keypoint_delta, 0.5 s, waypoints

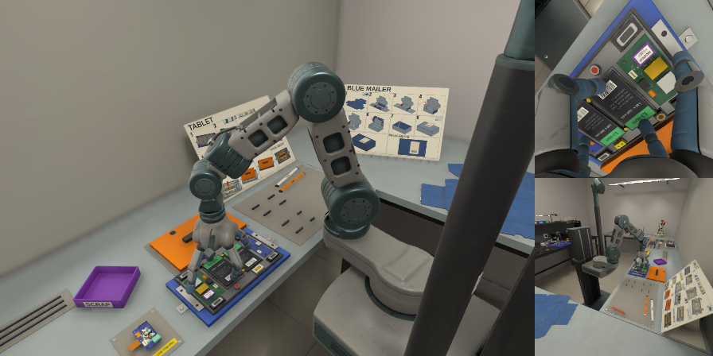R -146 610 587, 0 100 0, -73 0 68, 76, tips 0 -47 157, 97 0 156, 0 47 158, -97 0 156. Base. Camera 1473, -2 52 86, 100 4 0

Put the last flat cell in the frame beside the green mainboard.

R500506500489500510511500490t500510498i500500500m500485496r500500500 B500500500
